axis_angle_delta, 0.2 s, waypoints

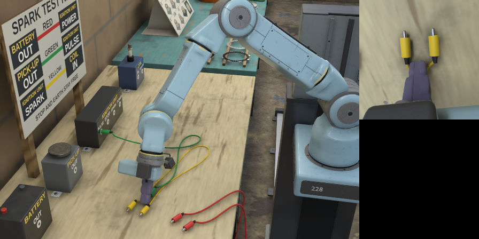R 390 -490 866, 44 -7 -90, -16 -99 -1, 0. Base. Camera 1264 -220 1619, -85 -17 -50, -20 98 -1

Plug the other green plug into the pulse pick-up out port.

position: 0.0 0.5 0.0; rotation: 0.86 0.40 -0.30 0.1; gripper: 2.0
base: 0.0 0.0 0.0
